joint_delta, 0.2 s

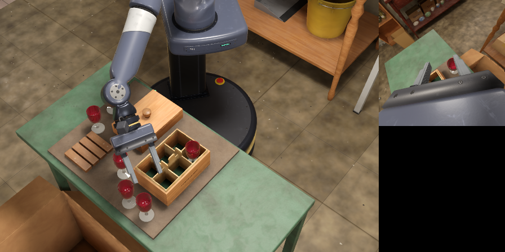R joints 31 58 59 61 40 93, 722 -254 179, 75 20 -63, 26 -97 0, 58. Torso joints 503. Base. Camera 1408 -242 1260, -60 9 -79, 18 98 -2

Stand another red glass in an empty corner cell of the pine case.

R501547476549453474500 B500500500
